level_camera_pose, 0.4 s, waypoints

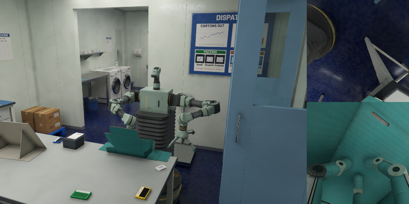R -160 801 1557, 0 100 0, 28 0 96, 28, tips 0 -22 147, 20 11 147, -19 11 147. L 233 797 1608, 0 100 0, 73 0 -69, 142, tips 0 109 127, 95 -55 129, -96 -55 129. Base. Camera 1619, 0 26 97, 100 -1 0
R460700639500600500528500596028t500500500i500500500m500500500 L558699652500600500573500431142t500500500i500500500m500500500 B500500500

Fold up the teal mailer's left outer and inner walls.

R460703640500600501528499596033i501506502m498503502 L559714652500600500578500438142
